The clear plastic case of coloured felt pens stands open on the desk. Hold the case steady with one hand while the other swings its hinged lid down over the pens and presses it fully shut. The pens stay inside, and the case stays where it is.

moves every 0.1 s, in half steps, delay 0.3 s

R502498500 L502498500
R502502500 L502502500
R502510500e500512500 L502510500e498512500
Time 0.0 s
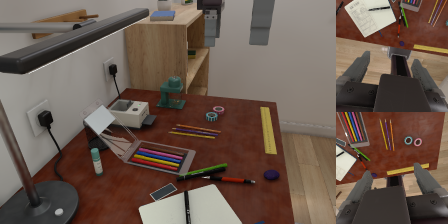C529 R529546438500600500528500596094e578440439 L539527366501600500528500596094e583417355

R502522500e500524500 L502522500e500524500
R502534500e500536500 L504532501e502536500
R502542500e498544500 L502542500e498542500
R502552500e496550499 L502552500e491548503
R502550500e496548499 L502550500e494548501
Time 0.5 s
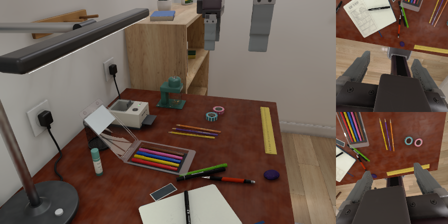C529 R528549438500600500528500596094e578442439 L539531366501600500528500596094e583420355

R502544500e500544500 L502544500e498544500
R504540499e502542500 L502540500e500542500
R504540499e500544500 L504540499e500542500
R502542500e498544500 L504542501e498544500
R502540500e500542500 L502540500e500544500
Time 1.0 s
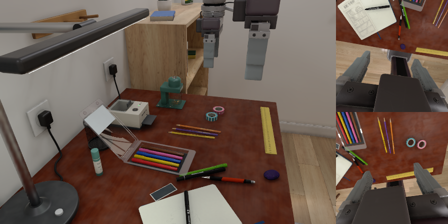C529 R528562438500600500528500596094e577454439 L538544367501600500528500596094e582431355

R502540500e500544500 L502540500e500544500
R502540500e500544500 L502542500e500544500
R502542500e500544500 L502542500e498544500
R502542500e500544500 L502540500e500544500
R502542500e500544500 L502542500e500544500
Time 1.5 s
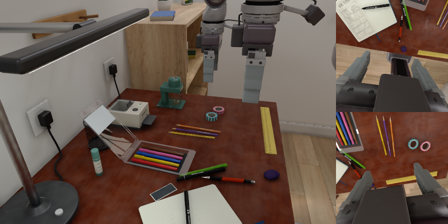C529 R529573438500600500528500596094e578465438 L539555366501600500528500596094e582443355

R502542500e500544500 L502542500e500544500
R502542500e500544500 L502542500e498544500
R502542500e500544500 L502542500e498544500
R502540500e500542500 L502540500e500542500
R502532500e504538501 L502532500e504540499
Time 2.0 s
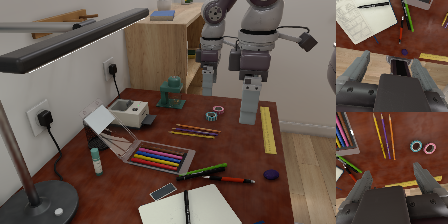C529 R528585438500600500528500596094e578477439 L539566367501600500528500596094e582454355

R502520500e506530501 L502522500e509532497
R502508500
hold
hold
R502502500
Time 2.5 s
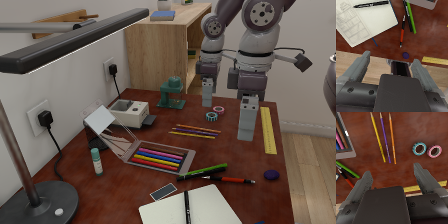C529 R528593438500600500528500596094e578487439 L539575367501600500528500596094e583465355

hold
L502500500500500500496
R496498497497500506500 L498504502501502504500
R487498496496500511500 L489510506503504509492
R474498495493500519500 L478514510506506511500
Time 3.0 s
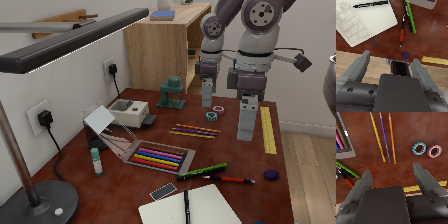C529 R528593438500600500528500596094e578487439 L538575367501600500528500596094e583465355

R467496494490498525500 L471520515510508514490
R458496495488498530500 L464526518511510518500
R451494491486498534500 L460530521512512522490
R449494491485500536500 L455530523512512524500
R447494491485500538500 L453532522514512525489
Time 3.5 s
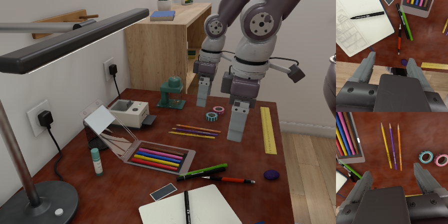C529 R522593437485599494526510596094e579487440 L533579369493600505533498594072e580466355

R445496492487500538500 L454532520514512525500
R445496492487498538500 L452532518512512526489
R445496490485498538500 L454532520512512526500
R443496488485498538500 L455534523514514527490
R441498488485498538500 L455534525514514527500
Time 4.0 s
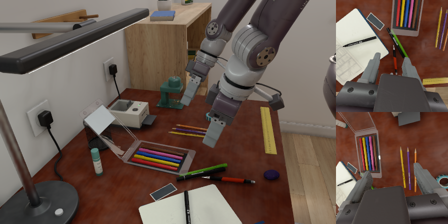C529 R508593435455588482519529594094e581490442 L521588375474595518544495590041e573473356

R437500487485498538500 L453536522514514527489
R434502484485498538500 L453538524514512525500
R432504482485500538500e504556501 L455538525514512525490e495582495
R426510481485500538500 L455540523514514525500
R418518479485498540500e480554500 L456544521514514527492e460562499
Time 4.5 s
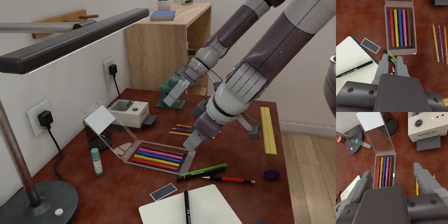C529 R492593432430566471506545589094e586508444 L509598381457584533555496583019e578494354

R417526475486498534500 L460544519512512524500
R419534473489498528500 L465544516511508520500
R437536477493500519500e476568496 L478538510508506514500e469548501
R456528482496500511500 L489532506505504509500
R476518488 L497518504e481518503
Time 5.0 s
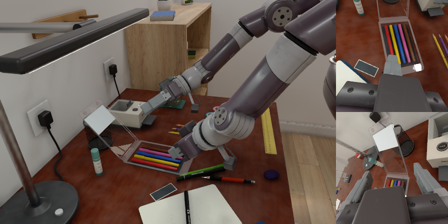C529 R472598427415539465490554583094e576529444 L497610386446570547565499576000e572513353

L502506502e489506502
L502498500500500502500e496500501
Le498502500
Re512520500 Le496502499
hold
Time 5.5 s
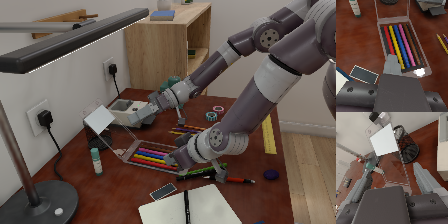C529 R463604424413532463486555582094e570543442 L495616388444566550567500575000e566520353

hold
hold
hold
hold
hold
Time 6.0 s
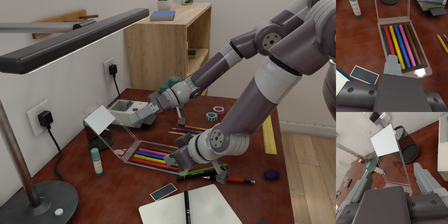C529 R463604423413532463486556582094e571546442 L495616388444566550567500575000e566520353

R504496501 L504496503
hold
R502496500 L504496501
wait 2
R477496490 L502510500
R455496480 L502522500
R447504476 L502526500
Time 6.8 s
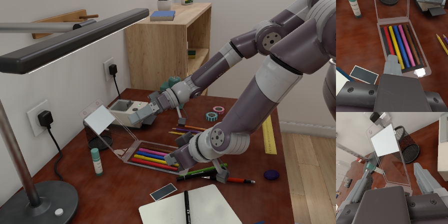C529 R463603423413532463486556582094e571545442 L495616388444566550567500575000e566520353

R455510480 L502524500
R470506485 L502518500e477508502
R486500489 L502512500
R501492492504498501500 L502506498
R513488494508496499490
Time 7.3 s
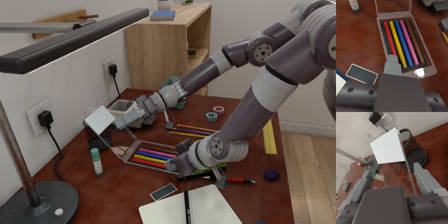C529 R452605419413532463486556582094e565553440 L495621388444566550567500575000e565524354

R519482495516494501500
R519484495524490500492
R523478496531486499500
R529470495535484500493
R536458494535484500500
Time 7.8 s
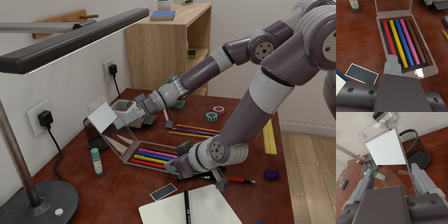C529 R454603417414535463483548586076e565551439 L495622388443565550567500575000e563524354

R544452494535482500494
R554452493533482500500
R562458495533482500497
R566468495531480497500
R565480497531478495496
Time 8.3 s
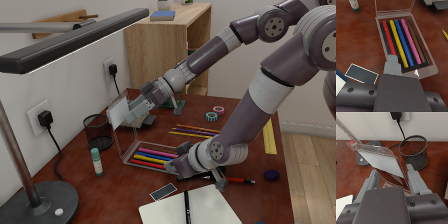C529 R462593415419546464470521593063e569535438 L495622388443565550567500575000e563524354

R567498498530478493500e522440500 Le500502502
R571512498528478493497
R574528497526478490500
R574542497526480490500
R567548498522484490500
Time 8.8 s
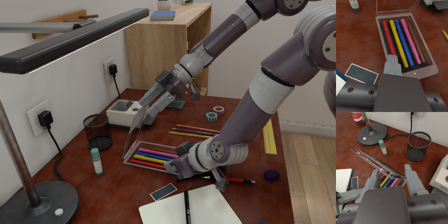C529 R479589414427558464454497589053e578517437 L495622388443565550567500575000e563524354

R561552501518486489497
R548552502516488489500
R538548503512490490500 L504502501500500498500
R528538501508494491500 L504496501503496496500
R522532504505498493500 L501490496505490493500
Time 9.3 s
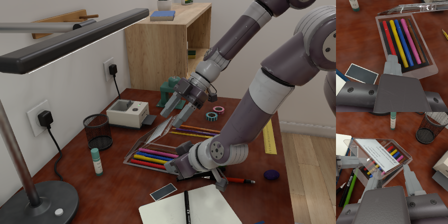C529 R496600414438571467440484579050e583513436 L495622388443565550567500575000e563524354

R517528505505500495500 L492490486508484489500
R515526505505500495500 L486494477511478486500
R515526507503500492500 L486504477511478484500
R513528508503500492500 L489512484510480488500
R512526512503500494500 L495514493507488493500
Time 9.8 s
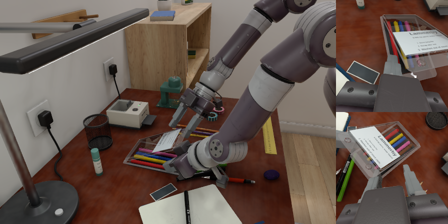C529 R502610415444577470436483575050e583515436 L494621386443566548560493580000e562523353

R515524517503500496500 L502508500
R514512523 L505502505
R512498522500500498484 L505500507
R505484505 L503498507
R495474485501502496471e498488498 Le491496503
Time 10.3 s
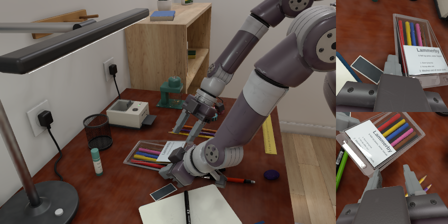C529 R505617418448580472435484575050e581518436 L492624383443568546549483585000e560524353

R490478466499502494500
R485484457499502494491
R486494455499502494500
R484498454499502494495
R486504455497502493500
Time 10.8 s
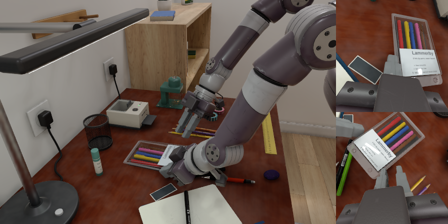C529 R504613415451582472435487575012e581515436 L492624384443568546549483585000e559524353

R485508457497502495495
R488514463499502496500
R490516474 L504498503
R497518485
R499516496
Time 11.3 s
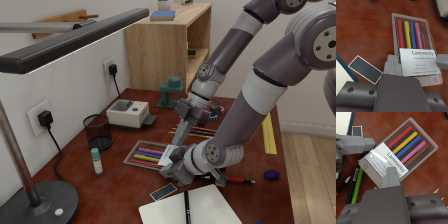C529 R499614403455584471436492577000e573515429 L492624384443568546549483585000e559524353

R502516500498500500500
R502514500 L502498502
R502518500
R502520500
hold
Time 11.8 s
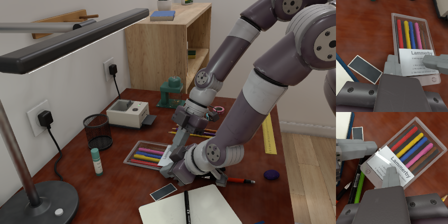C529 R498618401455585471437493577000e571518426 L492624384443568546549484585000e559524353

hold
hold
R504492501 L501488496
R506472503 L498474487
R513446508 L498452479
R525432519500500500540 L503434472500500500540
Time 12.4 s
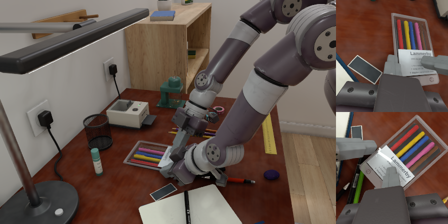C529 R498619401455585471437493577000e570520426 L492624384443568546549484586000e559524354

R539426529500500500540 L508420465500500500540
R548428537500500500540 L511414459500500500540
R552440540500500500540 L512418455498500500540
R550452539500500500540 L514428454498500500540
R543464534500500498515 L514444458500500500523
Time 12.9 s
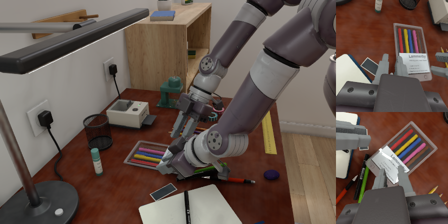C529 R502607404455585471437493577039e576508429 L492611378443568546549483585033e562513350

R534474526 L512460466
R522486516 L508480479
hold
hold
L502498502
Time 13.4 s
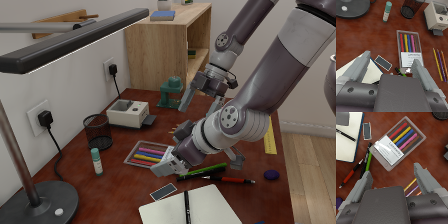C529 R513595412455585471437493577094e587496434 L495595367443568546549484586094e568499344

hold
hold
hold
hold
hold
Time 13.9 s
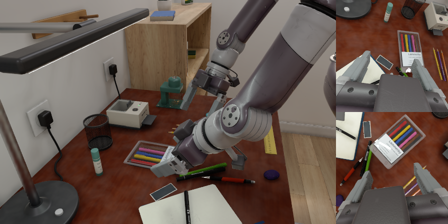C529 R514595413456585471437493577094e587495434 L495594366443568546549483586094e569498343

hold
hold
hold
hold
hold
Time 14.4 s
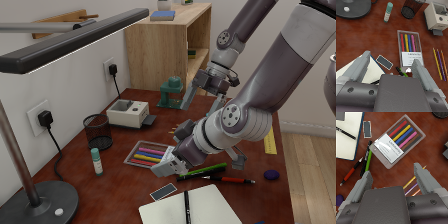C529 R514595413456585471437493577094e587495434 L495594366443568546549483586094e569498343

done
